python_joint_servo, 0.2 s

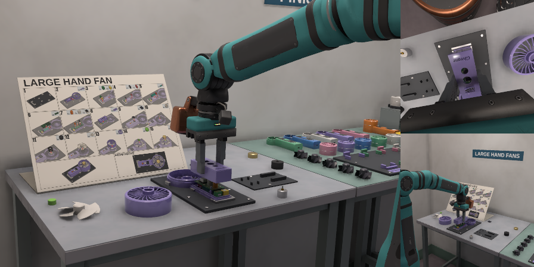R joints -29 -9 117 0 71 6, 492 236 75, 0 0 -100, -39 92 0, 42. Camera -556 429 373, 97 -15 -20, -15 -99 2
arm.servo_j([-0.500, -0.149, 2.050, 0.000, 1.241, 0.096])
arm.gripper.move(0.042)

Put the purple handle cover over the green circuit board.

arm.servo_j([-0.500, -0.148, 2.054, 0.001, 1.235, 0.096])
arm.gripper.move(0.033)
